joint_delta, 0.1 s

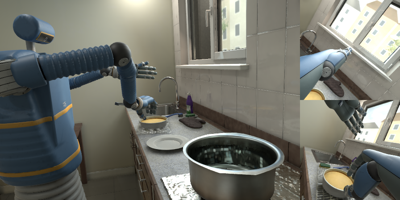R joints 102 -15 49 87 -11 36 -31, 597 423 1031, 20 53 -82, 57 62 54, 40, tips 26 42 198, 37 108 200, 7 108 200, -22 109 194. L joints 137 111 51 135 42 36 -66, 616 480 1308, 69 -64 -34, -70 -71 -9, 46, tips 93 -165 119, 47 -229 154, 8 -245 163, -31 -231 155. Torso joints 388. Camera 468 -1163 1400, 10 98 -16, 99 -11 -7

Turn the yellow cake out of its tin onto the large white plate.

R441493517443444470427501t500500500i500500500m500500500r500500500 L500500501500501499500501t500500500i500500500m500500500r500500500 T499
